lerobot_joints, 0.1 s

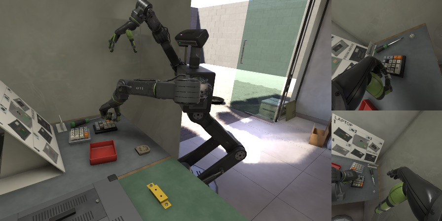R joints 146 -8 -96 55 -69 94 -117, 425 114 400, 0 0 -100, 100 0 0, 96, tips 15 -12 123, 21 106 124, 4 106 125, -13 107 122, -28 104 102. L joints 120 64 -120 113 89 -47 20, 484 244 64, -1 0 -100, -87 50 1, 4, tips 18 -32 106, 18 -59 108, 6 -43 72, -10 -41 64, -22 -39 58. Torso joints 310. Base. Camera 331 1082 456, -13 -92 -37, -99 12 4
{"right_j1.pos": 146.1, "right_j2.pos": -8.1, "right_j3.pos": -96.2, "right_j4.pos": 55.1, "right_j5.pos": -69.4, "right_j6.pos": 93.7, "right_j7.pos": -117.2, "right_grip.pos": 100, "right_thumb_x.pos": 15.0, "right_thumb_y.pos": -12.0, "right_thumb_z.pos": 123.1, "right_index_x.pos": 21.1, "right_index_y.pos": 105.6, "right_index_z.pos": 124.2, "right_middle_x.pos": 4.0, "right_middle_y.pos": 106.3, "right_middle_z.pos": 125.3, "right_ring_x.pos": -12.5, "right_ring_y.pos": 106.7, "right_ring_z.pos": 121.6, "right_little_x.pos": -28.1, "right_little_y.pos": 104.4, "right_little_z.pos": 102.2, "left_j1.pos": 120.0, "left_j2.pos": 63.9, "left_j3.pos": -120.5, "left_j4.pos": 112.6, "left_j5.pos": 88.7, "left_j6.pos": -47.2, "left_j7.pos": 20.2, "left_grip.pos": 4, "left_thumb_x.pos": 17.6, "left_thumb_y.pos": -31.9, "left_thumb_z.pos": 106.4, "left_index_x.pos": 18.2, "left_index_y.pos": -58.9, "left_index_z.pos": 107.9, "left_middle_x.pos": 6.5, "left_middle_y.pos": -43.3, "left_middle_z.pos": 71.6, "left_ring_x.pos": -9.7, "left_ring_y.pos": -40.6, "left_ring_z.pos": 63.6, "left_little_x.pos": -21.6, "left_little_y.pos": -39.0, "left_little_z.pos": 57.7, "t1.pos": 309.6, "forward.pos": 0.0, "left.pos": 0.0, "turn_left.pos": 0.0}

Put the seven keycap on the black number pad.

{"right_j1.pos": 146.1, "right_j2.pos": -8.0, "right_j3.pos": -96.2, "right_j4.pos": 55.1, "right_j5.pos": -69.4, "right_j6.pos": 93.7, "right_j7.pos": -117.2, "right_grip.pos": 100, "right_thumb_x.pos": 14.9, "right_thumb_y.pos": -12.0, "right_thumb_z.pos": 123.1, "right_index_x.pos": 21.1, "right_index_y.pos": 105.6, "right_index_z.pos": 124.3, "right_middle_x.pos": 3.9, "right_middle_y.pos": 106.3, "right_middle_z.pos": 125.3, "right_ring_x.pos": -12.6, "right_ring_y.pos": 106.7, "right_ring_z.pos": 121.6, "right_little_x.pos": -28.2, "right_little_y.pos": 104.3, "right_little_z.pos": 102.2, "left_j1.pos": 117.3, "left_j2.pos": 62.4, "left_j3.pos": -118.4, "left_j4.pos": 107.7, "left_j5.pos": 97.1, "left_j6.pos": -46.3, "left_j7.pos": 6.0, "left_grip.pos": 3, "left_thumb_x.pos": 17.5, "left_thumb_y.pos": -31.9, "left_thumb_z.pos": 105.3, "left_index_x.pos": 18.2, "left_index_y.pos": -56.9, "left_index_z.pos": 106.9, "left_middle_x.pos": 6.4, "left_middle_y.pos": -43.2, "left_middle_z.pos": 72.0, "left_ring_x.pos": -9.7, "left_ring_y.pos": -40.9, "left_ring_z.pos": 64.2, "left_little_x.pos": -21.2, "left_little_y.pos": -39.0, "left_little_z.pos": 58.2, "t1.pos": 309.6, "forward.pos": -0.2, "left.pos": 0.1, "turn_left.pos": 0.0}
